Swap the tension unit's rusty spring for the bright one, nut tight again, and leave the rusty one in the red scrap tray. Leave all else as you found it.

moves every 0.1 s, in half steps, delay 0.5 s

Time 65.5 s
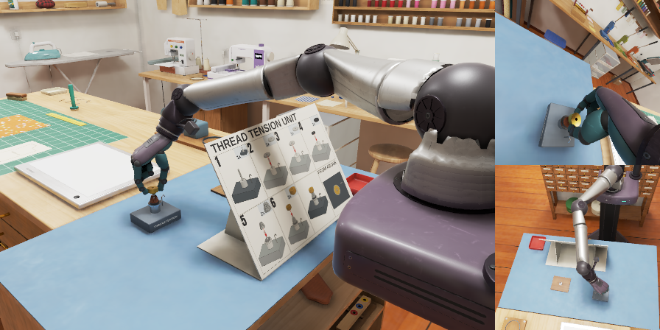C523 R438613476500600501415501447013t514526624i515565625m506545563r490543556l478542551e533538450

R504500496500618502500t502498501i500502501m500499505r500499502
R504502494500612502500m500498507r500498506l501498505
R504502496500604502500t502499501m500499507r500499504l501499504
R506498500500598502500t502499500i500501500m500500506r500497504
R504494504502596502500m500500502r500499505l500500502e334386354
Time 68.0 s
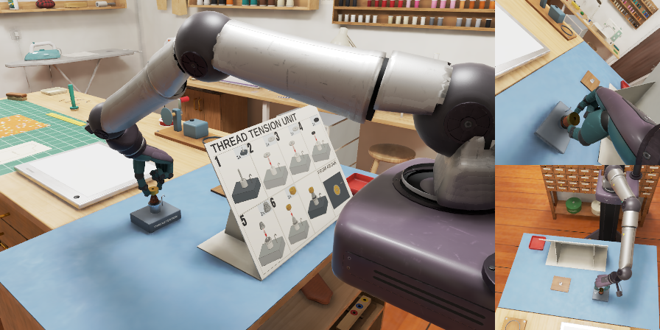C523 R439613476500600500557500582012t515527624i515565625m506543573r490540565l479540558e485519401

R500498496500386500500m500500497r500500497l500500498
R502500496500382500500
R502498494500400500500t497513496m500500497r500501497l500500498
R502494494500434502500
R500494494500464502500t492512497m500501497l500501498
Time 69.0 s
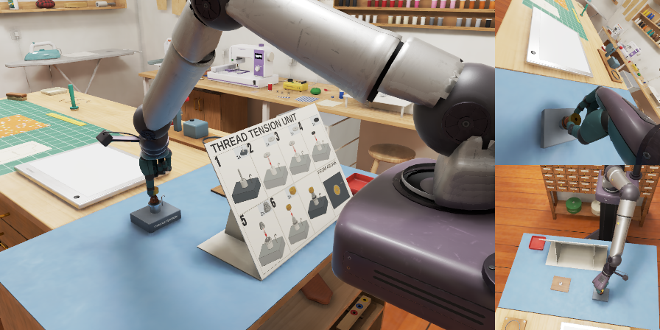C523 R438613476500600500470500596009t519530623i516564625m507544564r490541557l478541552e492500402

R508498502
R508490502
R508482500t500511497i501484495
R500470492e512482504
R483464480e508482496
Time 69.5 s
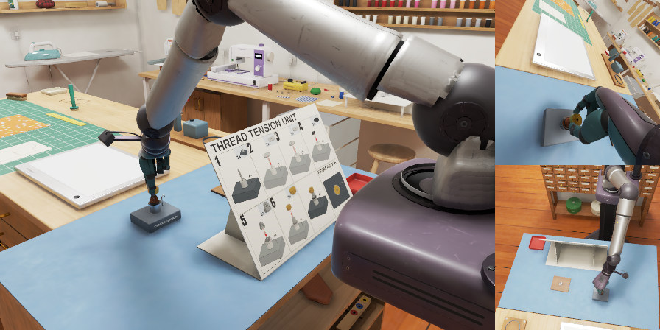C523 R437612476499600500467499595009t515530624i517563625m507545563r490542556l478541551e492499403

R455472459t502513496i501485495
R428486440t502506499i500495499
R412516424t502507498i500495498
R418532428t501496503i499506504m500498511r501497510l501498509
R447528451t501498503
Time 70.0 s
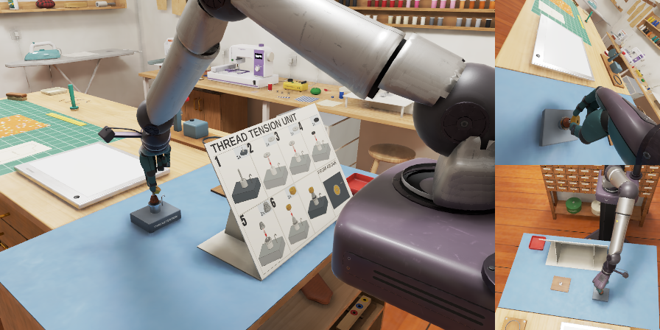C523 R437609475500600500468500595000t514538621i518551621m507545563r489543556l478542551e494497403

Rt501499502i499504503r500498509
Rt500504501i500498501
Rt500505500i500496500
Rt500505500i501496500
R504496500500502502500t500492500i499507500
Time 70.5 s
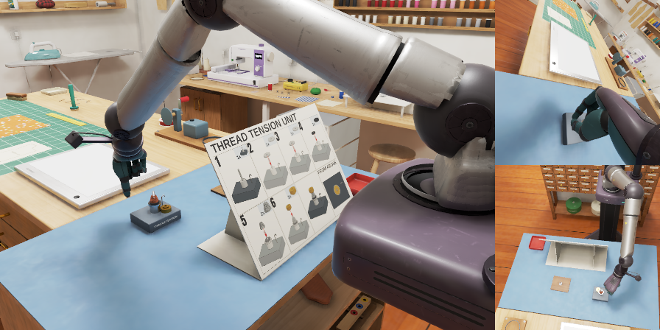C523 R423611463500600500468500595000t515537624i517554625m507543571r490540563l479539558e488502396

R508486502500512506500t500481500i498521500
R516476504502522512500i498519499
R530468509502532518500
R548470515505538522500
R569476524505542526500i500501500
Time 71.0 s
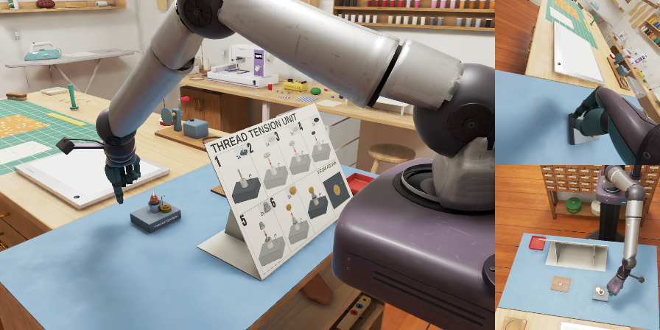C523 R422611462500600500468500595000t515539625i517553626m507543574r490540566l479540560e488503395

R585484532505544528500
R597490537505546528500
R601498537505546528500
R595510535505546526500
R585524532505546526500
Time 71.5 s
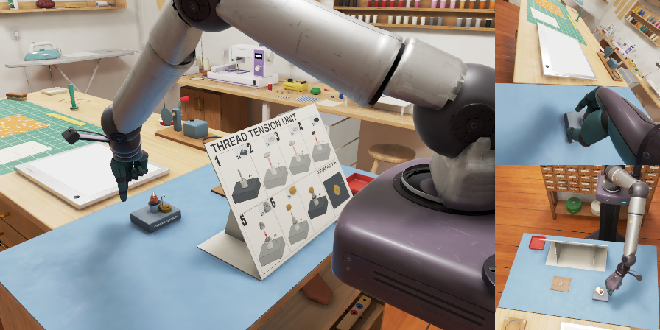C523 R427607464489599503487496599021t515521625i515572625m507543574r490540566l479540560e487499388

R563540526505542524500
R543550521505538522500
R522552513502530518500
R510548508502520512500
R502538504
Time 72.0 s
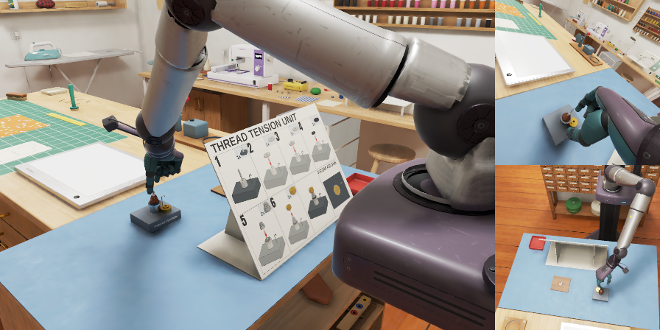C523 R444607472473596511518493598022t515521625i515572625m507543574r490540566l479540560e485501380

R502528502
R502520502
R500512500
hold
R502502500
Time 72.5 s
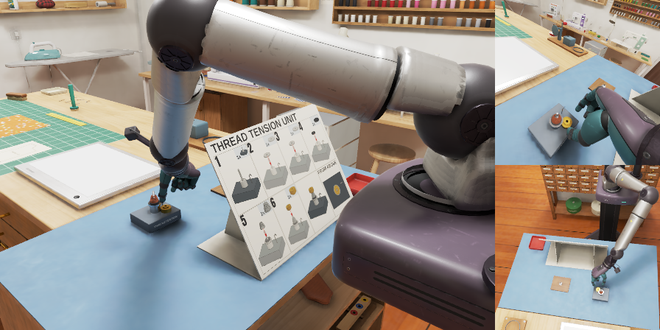C523 R448616475466592519537495593022t515521625i515572625m507543574r490540566l479540560e481512377

hold
hold
hold
hold
R504498502
